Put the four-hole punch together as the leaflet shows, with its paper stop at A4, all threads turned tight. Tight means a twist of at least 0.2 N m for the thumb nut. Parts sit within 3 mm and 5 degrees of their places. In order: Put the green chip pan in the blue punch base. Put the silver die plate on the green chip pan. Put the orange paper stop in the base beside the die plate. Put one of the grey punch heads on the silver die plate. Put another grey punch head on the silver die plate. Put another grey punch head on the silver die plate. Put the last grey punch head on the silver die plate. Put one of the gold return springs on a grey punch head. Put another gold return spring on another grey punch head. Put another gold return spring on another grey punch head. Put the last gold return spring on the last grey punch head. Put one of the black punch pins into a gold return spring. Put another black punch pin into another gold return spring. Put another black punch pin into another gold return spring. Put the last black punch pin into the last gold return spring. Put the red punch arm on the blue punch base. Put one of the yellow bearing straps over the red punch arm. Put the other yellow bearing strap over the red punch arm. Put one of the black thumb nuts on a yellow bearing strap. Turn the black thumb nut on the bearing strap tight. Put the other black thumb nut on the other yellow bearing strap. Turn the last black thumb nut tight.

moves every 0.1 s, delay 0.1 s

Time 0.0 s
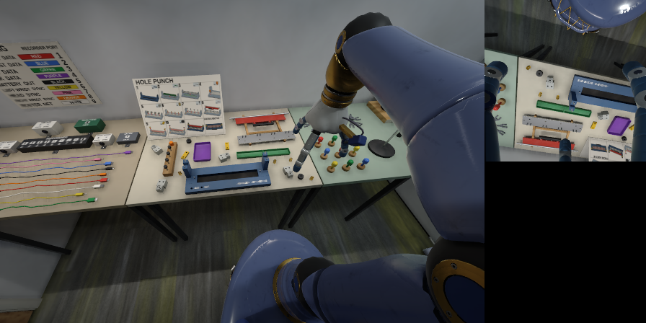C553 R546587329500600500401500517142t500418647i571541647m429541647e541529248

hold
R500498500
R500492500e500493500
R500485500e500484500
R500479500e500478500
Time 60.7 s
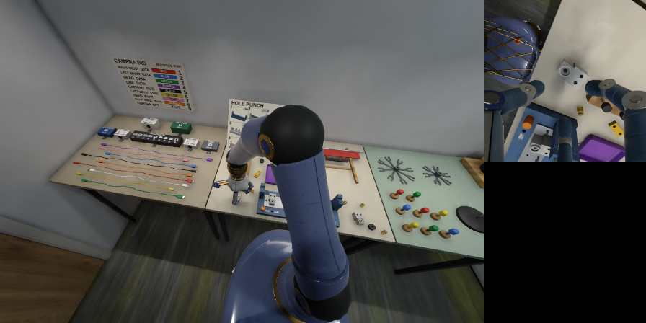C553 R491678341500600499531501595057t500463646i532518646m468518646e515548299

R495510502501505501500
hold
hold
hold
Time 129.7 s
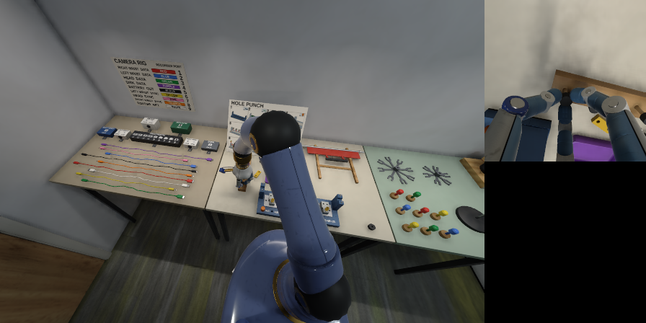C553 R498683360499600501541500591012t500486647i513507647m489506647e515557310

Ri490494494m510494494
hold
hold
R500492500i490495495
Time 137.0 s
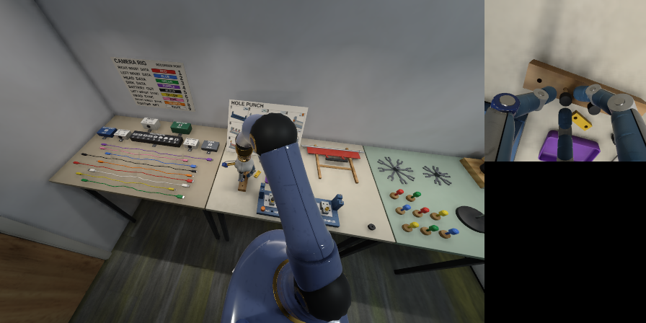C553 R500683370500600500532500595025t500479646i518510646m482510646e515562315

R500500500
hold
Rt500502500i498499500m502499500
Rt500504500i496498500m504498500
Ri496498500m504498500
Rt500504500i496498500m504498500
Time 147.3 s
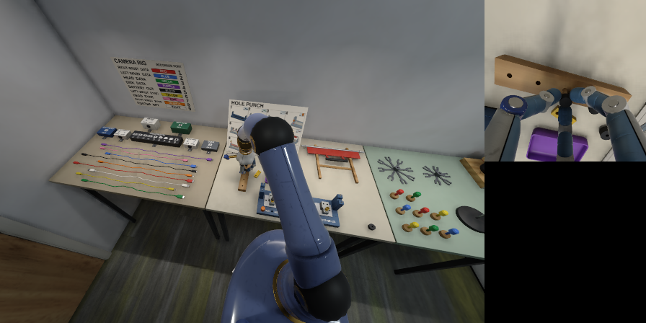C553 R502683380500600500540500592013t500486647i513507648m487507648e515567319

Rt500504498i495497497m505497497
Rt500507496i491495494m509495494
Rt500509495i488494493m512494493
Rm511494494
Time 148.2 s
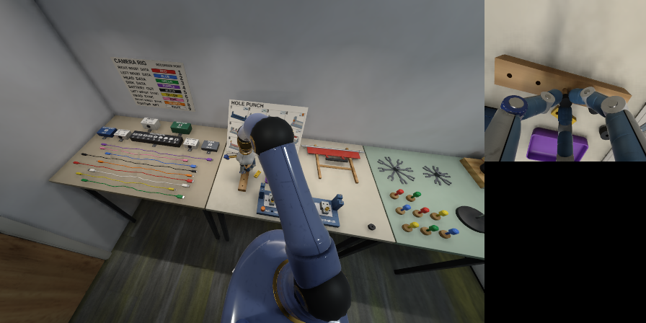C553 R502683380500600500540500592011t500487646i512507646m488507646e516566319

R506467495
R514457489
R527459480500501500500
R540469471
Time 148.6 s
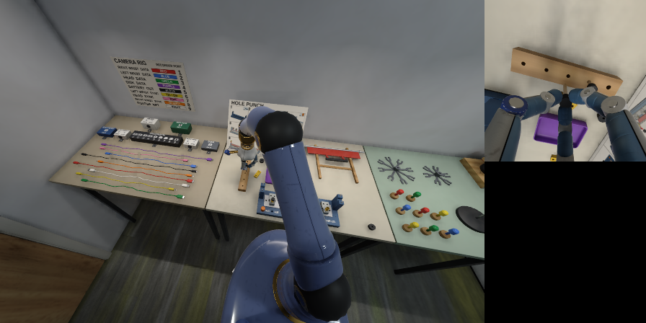C553 R506668376499600501540500592011t500487646i512507646m488507646e520555310

R548483465499501500500
R552494463499502500500
R553499462
R553500461499502499500
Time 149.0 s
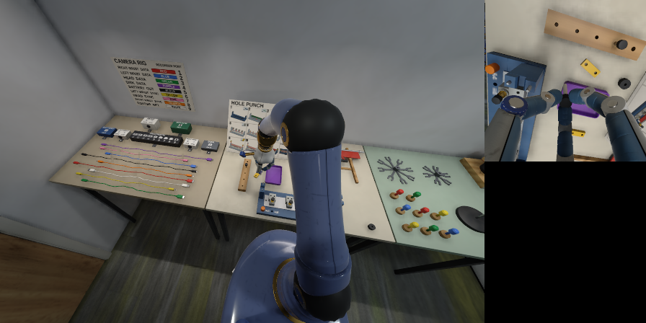C553 R526662362499600501542499591011t500487646i512507646m488507646e531544300

R553500460
R553500461499502500500
R553500461
R552500461499502500500
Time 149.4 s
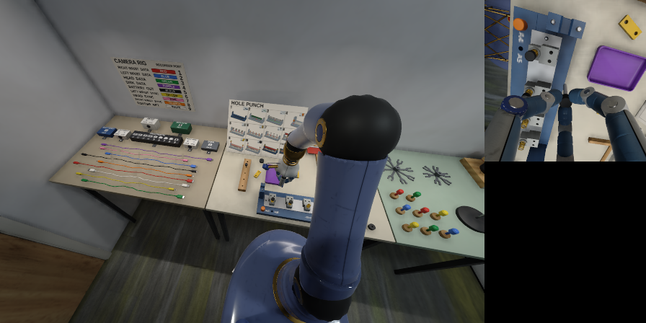C553 R552662343499600501544499590011t500487646i512507646m488507646e541538290

R549500463
R545500467499502499500
R533500476
R521500485
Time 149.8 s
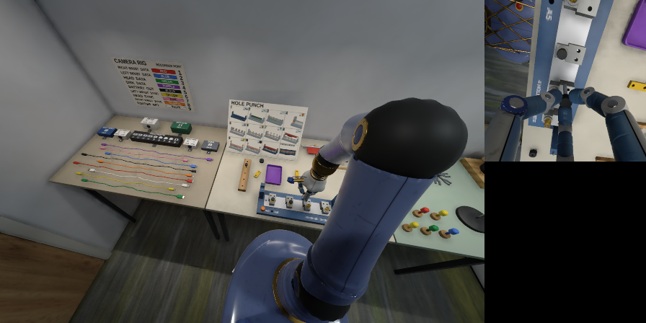C553 R570662330499600501546500589011t500487646i512507646m488507646e548535284

R510500493
R503501497500500500500
hold
R500500500
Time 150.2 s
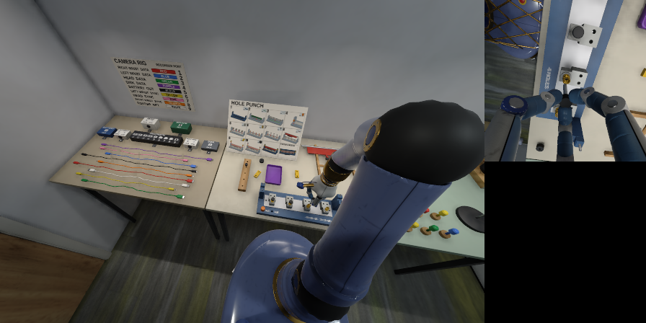C553 R572662328499600501546499589011t500487646i512507646m488507646e549535284

Ri490493494
R500502501500500499500
R500506501
R500508501
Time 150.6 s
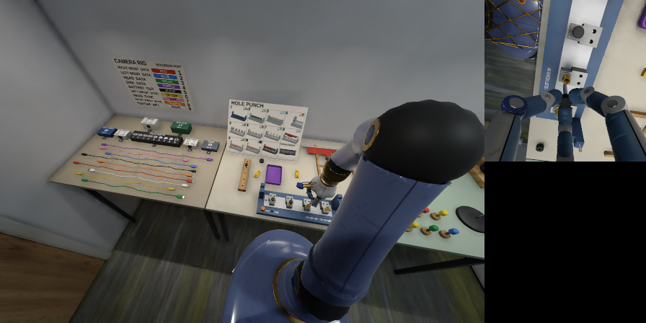C553 R572664328500600501546499589011t500487646i512506646m488507646e549535285

R501509501501500499500
R501510500
R500511500
R500512500
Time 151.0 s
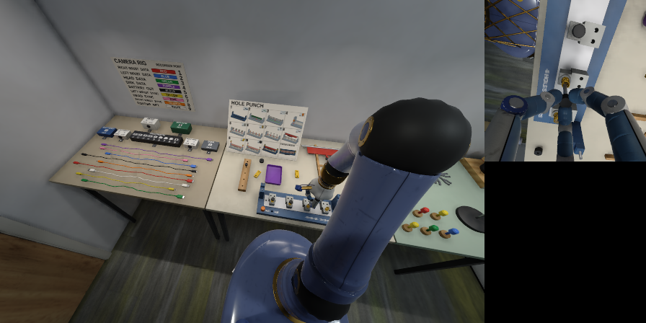C553 R573668329501600502546498589011t500487646i512506646m488507646e550537288

R500512500
R500510500
R500510500
R500510500
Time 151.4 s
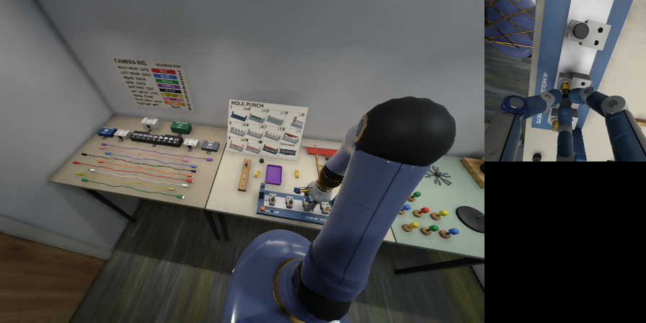C553 R573673329501600502546498589011t500487646i512506646m488507646e551539293

R500509500
R500506500
R500504500
R500503500
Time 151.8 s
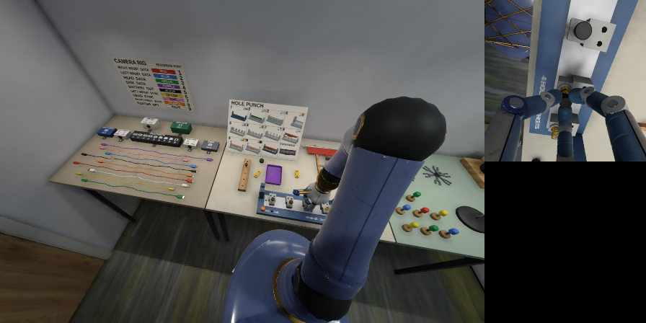C553 R573676329501600502546498589011t500487646i512506646m488507646e552541295

hold
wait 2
Rt500504498i494497497m505497497
Rt500500499i499500500m501500500
Rt500499500i501500500m499500500
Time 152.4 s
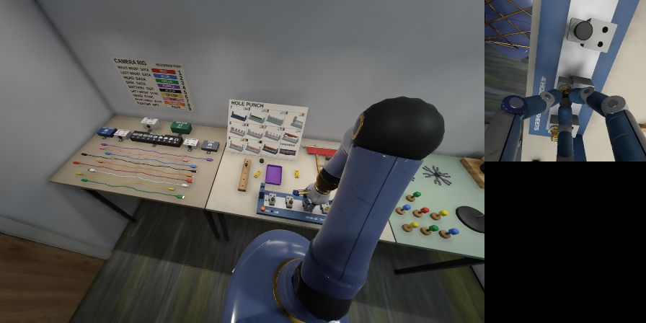C553 R573676329501600502546498589013t500486646i513507647m487507647e553541295

Rt500499500i501501500m499501500
Rt500498500i502501500m498501500
Rt500497500i502501500m498501500
Rt500497500i503502500m497502500
Rt500497500
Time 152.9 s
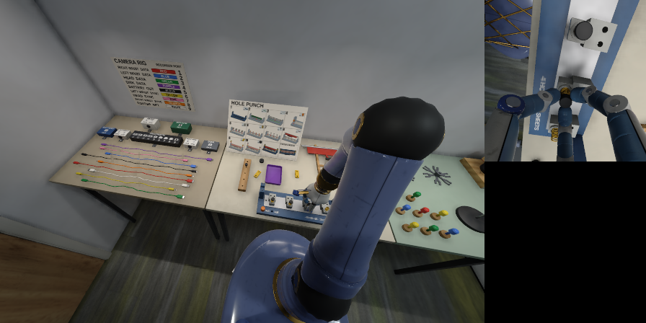C553 R573676329501600502546498589019t500483646i515508647m485508647e553541295

R500498500
R500491500t500498500i502501500m498501500
R499484501i501501500
R493482505
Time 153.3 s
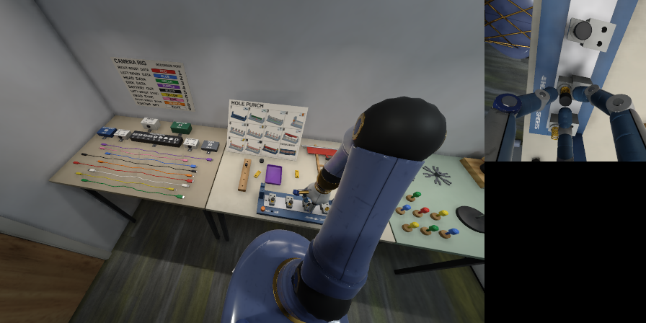C553 R573674329501600502546498589023t500480646i517510647m483510646e551539292

R486485513
R473491525499499501500
R461497535
R454500541
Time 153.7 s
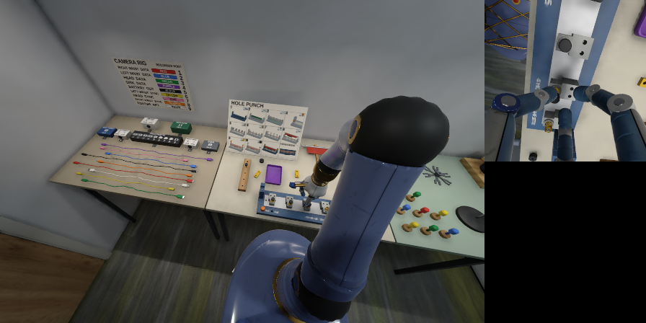C553 R564669336500600501546499589024t500480646i518510647m482510647e545539294

R451500543500500500500
R450499544
R450499544
R450500544e472519521
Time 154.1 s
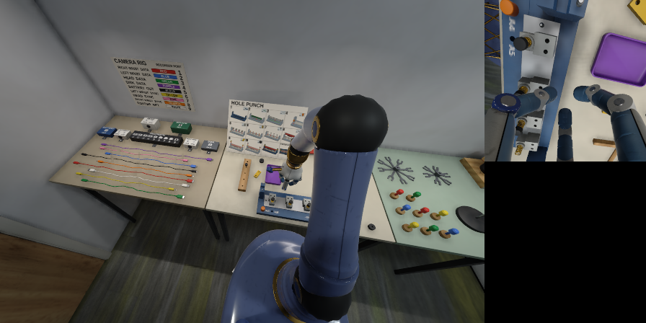C553 R543668355500600500546500589024t500480646i518510647m482510647e534545302

R450500544
R449500545
R450501545500500501500
R453505542
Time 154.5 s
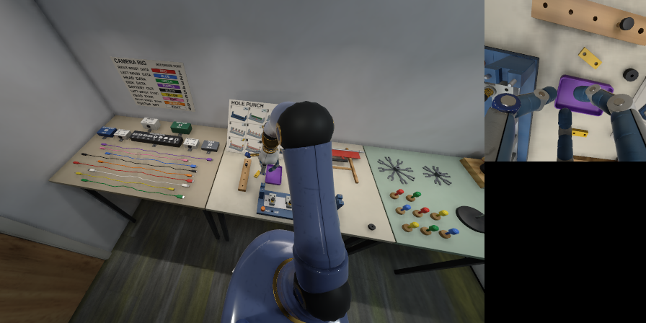C553 R521668374500600500546500589024t500480646i518510647m482510647e522556312

R457510538
R468512529
R480510519
R492505509
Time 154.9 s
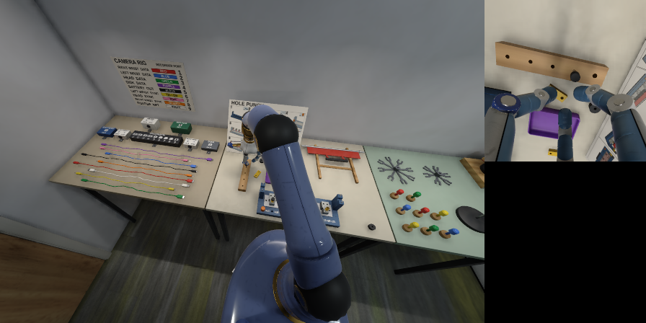C553 R504673388500600499546501589024t500480646i518510647m482510647e516568320

R498502503
hold
hold
hold
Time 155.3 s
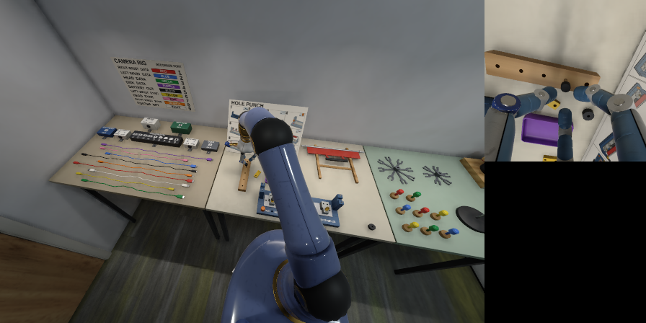C553 R503673389499600500546501589024t500480646i518510647m482510647e516569320

hold
R501504500
R501508500
R501513500
R501516500
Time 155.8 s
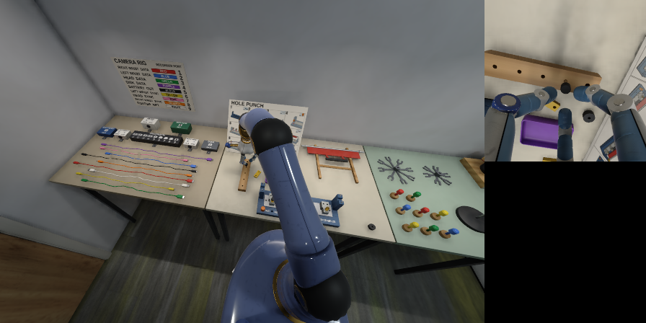C553 R504677389499600500546500589024t500480646i518510647m482510647e516570321

R501516500
R500513500
R500509500
R500505500
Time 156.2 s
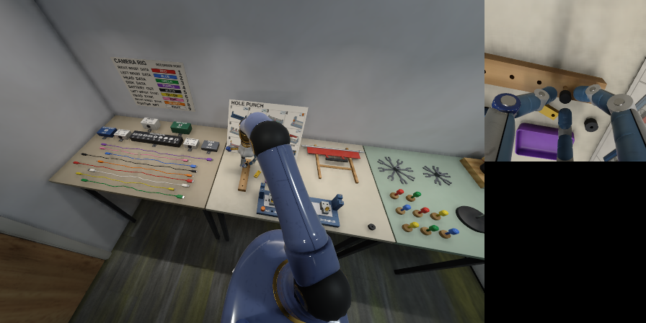C553 R504683389499600500546501589024t500480646i518510647m482510647e515573323

R500502500
hold
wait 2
Rt500504500i495497500m504498500
hold
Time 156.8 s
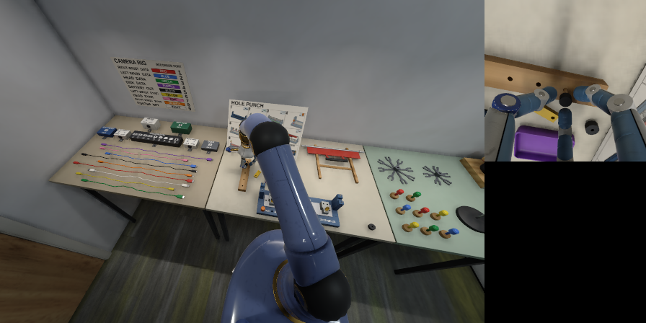C553 R504683389499600500546501589023t500481646i517510647m483510647e515574323

Rt500504500i495497500m504498500
Rt500504501i495497500m504498500
Rt500504501i495497500m504498500
Ri499499500m502499500
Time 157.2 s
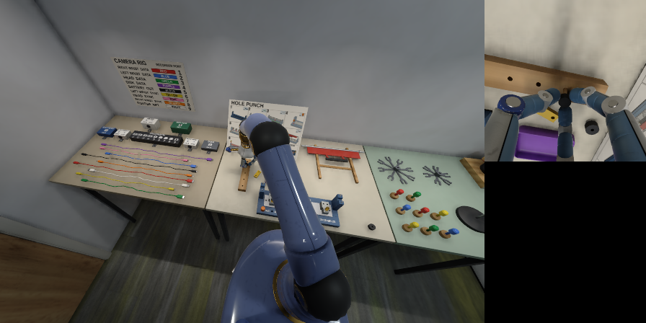C553 R504683389499600500546500589014t500485647i512507647m486508647e515574323

Rt500503498i495497497m505497497
Rt500506496i491495494m509495495
Rt500508495i488493492m512493493
Ri489494493m511494494
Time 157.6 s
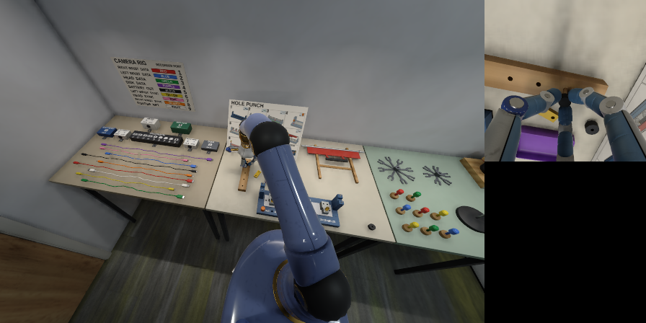C553 R504683389499600500546501589011t500486646i511506646m488507646e515574323

hold
Ri489495494
hold
hold
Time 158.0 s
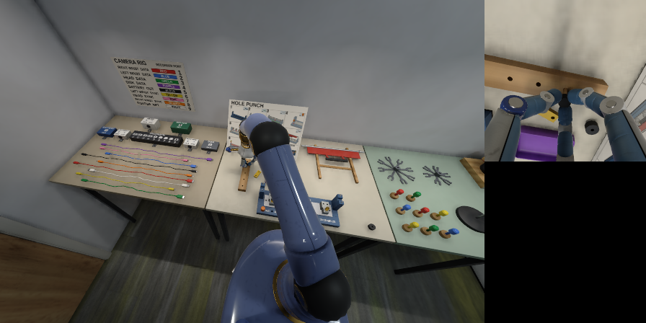C553 R504683389499600500546500589011t500486646i511506646m488507646e515574323

R500492500
R501483499
R506469496
R512459491500501500500
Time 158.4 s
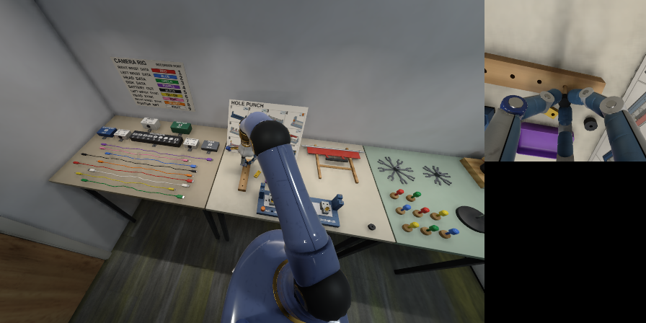C553 R504678389499600500546500589011t500486646i511506646m488507646e516569321

R524459482
R535468473
R544481467499501500500
R549492464
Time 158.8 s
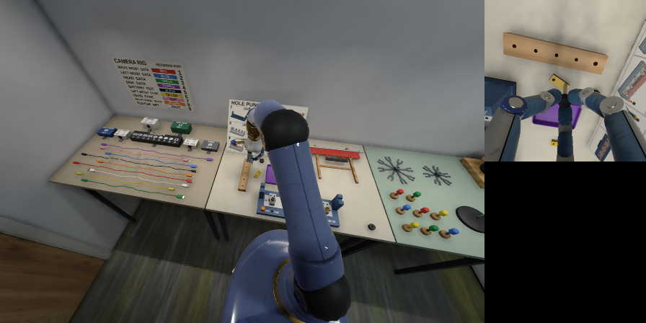C553 R516663381499600501547500589011t500486646i511506646m488507646e524554311

R551498463499501499500
R551500462499501499500
R551500462499501500500
R551500463499501500500
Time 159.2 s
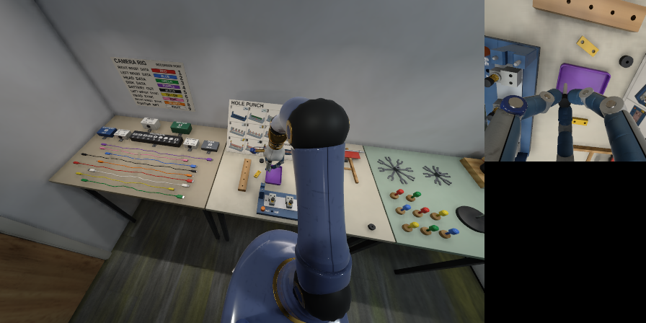C553 R540662363499600501548500588011t500486646i511506646m488507646e534545302

R551500463
R550500463500501500500
R550500462500502500500
R550500462
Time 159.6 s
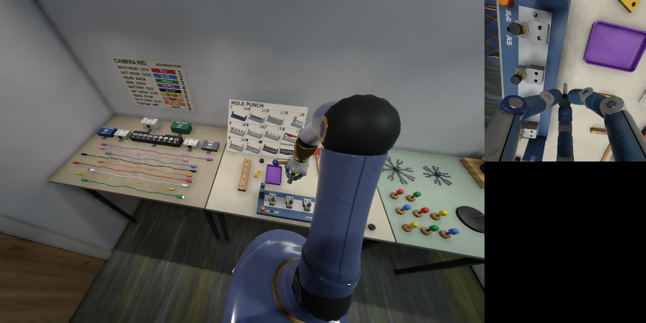C553 R561662347499600502549499587011t500486646i511506646m488507646e544539294

R550500463
R549500464499501499500i490495495m511493494
R547500466
R542499469499501500500
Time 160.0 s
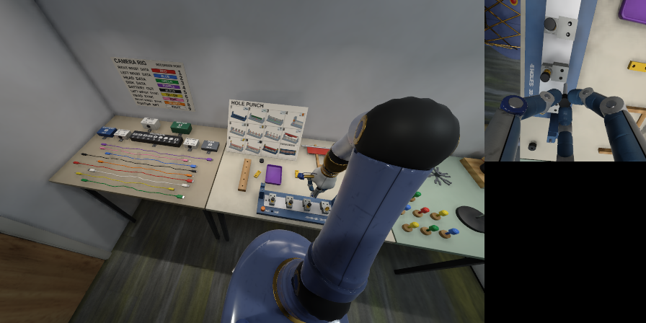C553 R582662332499600502550499586011t500486646i511506646m488507646e552537288

R531500477
R519500486
R508500494
hold
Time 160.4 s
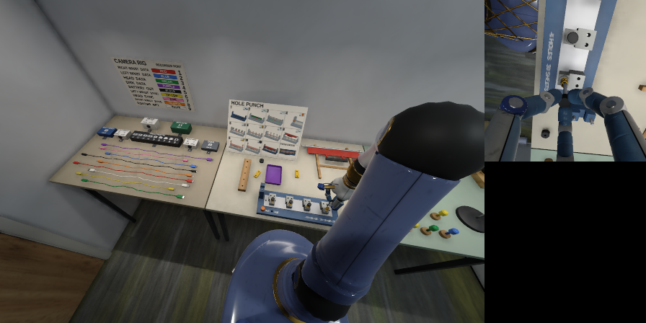C553 R592662325499600501551500586011t500486646i511506646m488507646e556537286

hold
R500500500
hold
R501503501499500499500
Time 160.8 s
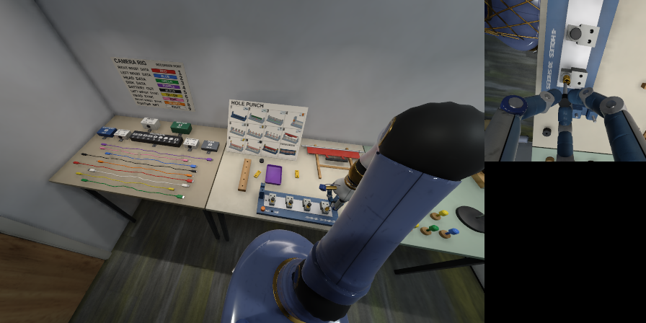C553 R592662325499600501551500586011t500486646i511506646m488507646e556537286

R502506503498500498500
R502508503498500498500
R501509502
R500510501
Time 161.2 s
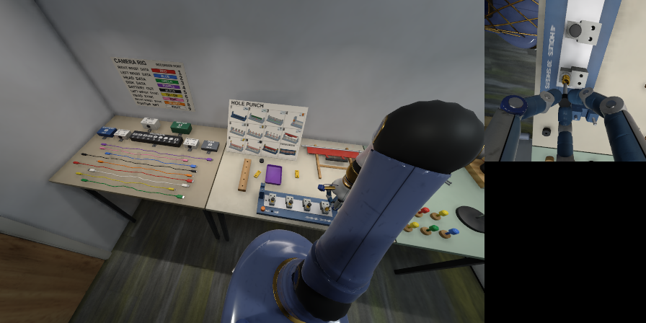C553 R592665326501600498551501586011t500486646i511506646m488507646e556539290

R500511500
R500512499
R501511500
R500511500
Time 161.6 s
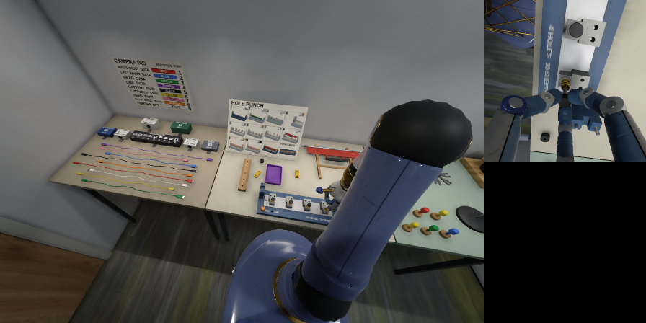C553 R593670326501600498551501586011t500486646i511506646m488507646e558541293

R500510500
R500509500
R500509500
R500507500
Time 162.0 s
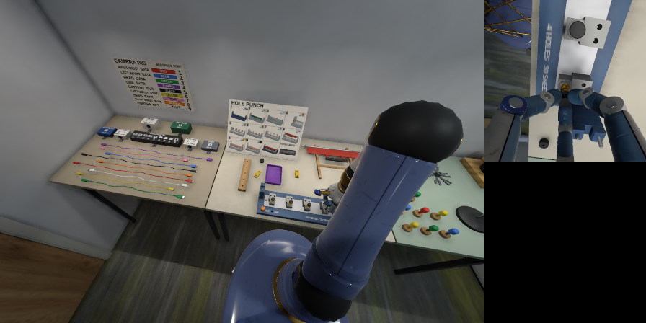C553 R593675326501600498551501586011t500486646i511506646m488507646e560543296

R500505500
hold
R500501500
hold
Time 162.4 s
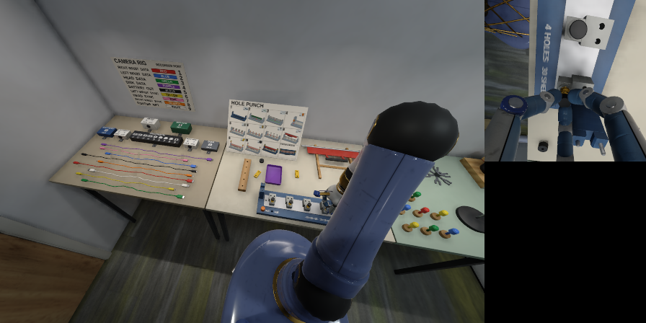C553 R593676326501600498551501586011t500486646i511506646m488507646e561544297

hold
Rt500504498i495497498m506497497
Rt500499500i499500500m501500500
Ri501500500m499500500
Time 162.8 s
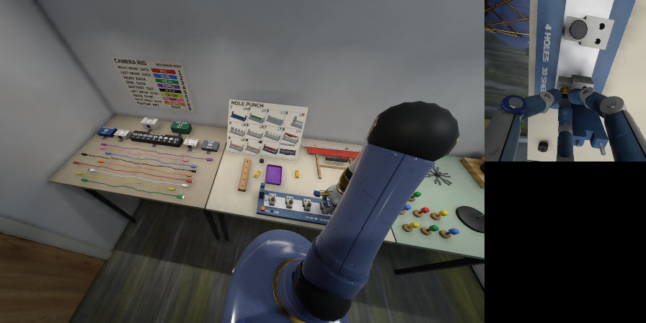C553 R593676326501600499551501586013t500485646i512506647m487508647e561544297

R500499500t500499500i501501500m498501500
R500495500t500498500i502501500m498501500
R500489500t500497500i502502500m498501500
R500479500t500497500i504503500m497502500
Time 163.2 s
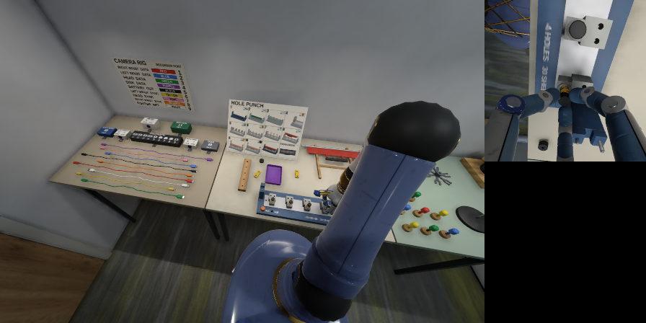C553 R592673326501600499551501586018t500482647i514508647m485509647e560543295

R500473500499500500500t500497500
R499476499
R500484500i502501500
R500492500
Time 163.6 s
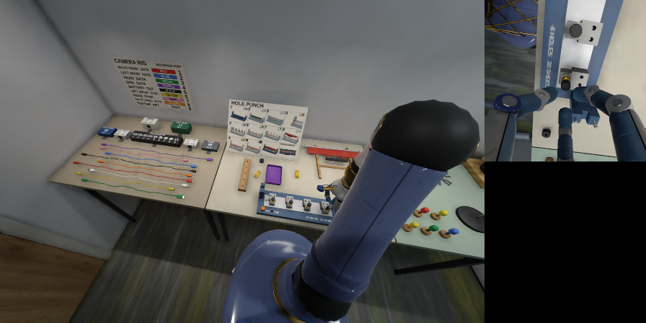C553 R592664326502600498551501586024t500480647i517510647m483510647e556538289

hold
R500500500
hold
hold
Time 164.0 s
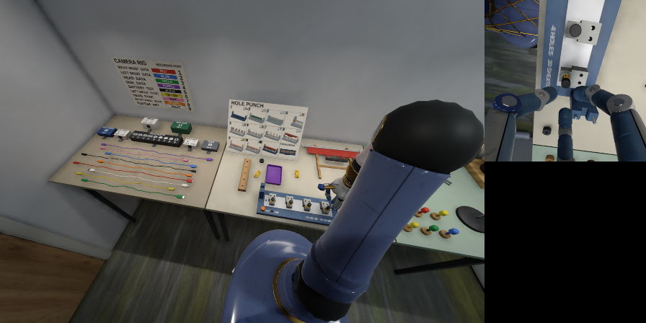C553 R592664326501600498551501586024t500480647i517510647m483510647e556538289

hold
B501497500
B504487500
B509473500
B513461500
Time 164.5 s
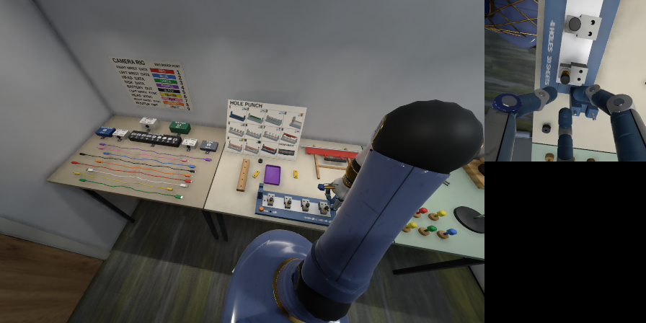C553 R593663326502600498551501586024t500480647i517510647m483510647e556538289

B516452500
B518446499
B519443499
B518446500
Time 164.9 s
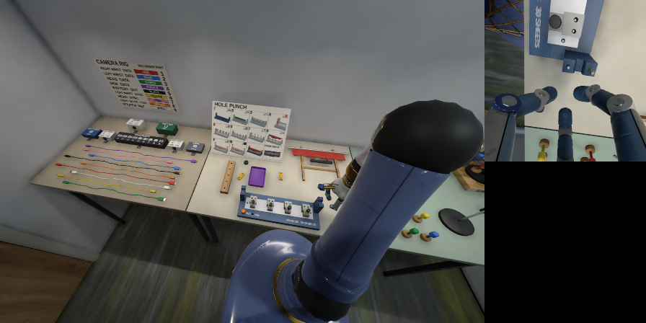C553 R592664326501600498551501586024t500480647i517510647m483510647e555538289

B516452500
B513461500
B509474500
B504488500
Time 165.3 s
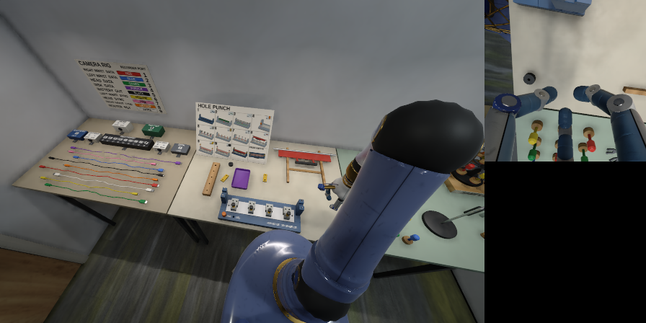C553 R592664326501600498551501586024t500480647i517510647m483510647e555538289

hold
hold
hold
R500501508500496500500t500498500i502501500m498501500
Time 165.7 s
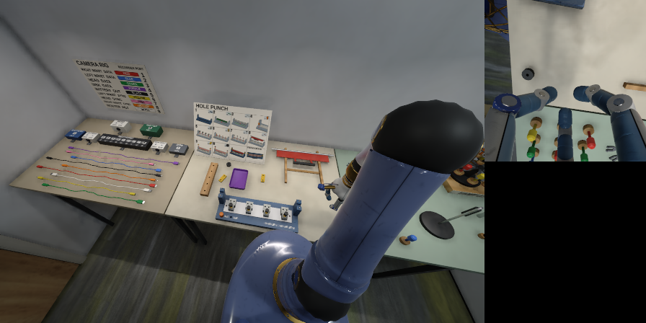C553 R592664326501600498550501586024t500480647i517510647m483510647e556538289

R499503518500491500500t500492500i506504500m494504500
R498506534500484501500t500487500i511506500m489506500
R498509548500478501500t500484500i514508500m486508500
R497511557500473501500t500483500i516509500m484509500
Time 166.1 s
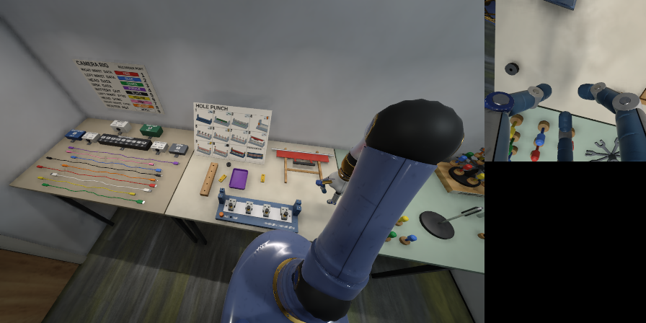C553 R591667342501600497526502597053t500465647i529517647m471517647e558543297

R496511562501470500500t500483500i516509500m484509500
R496511564501469500500t500483500i516509500m484509500
R496512564501469501500t500482500i516509500m484510500
R497512564501469501500t500482500i516509500m484510500
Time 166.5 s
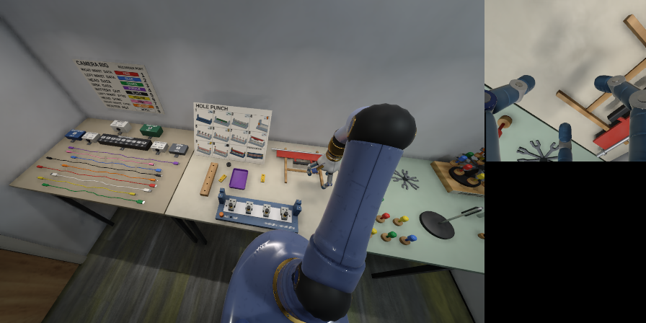C553 R590672369500600497480503598098t500442647i549528647m451528647e562556312

R497512564502469501500t500483500i516509499m484509499
R496511564502469500500t500488500
R496512564502470500500i507504499
R496511560502472500500m497502500
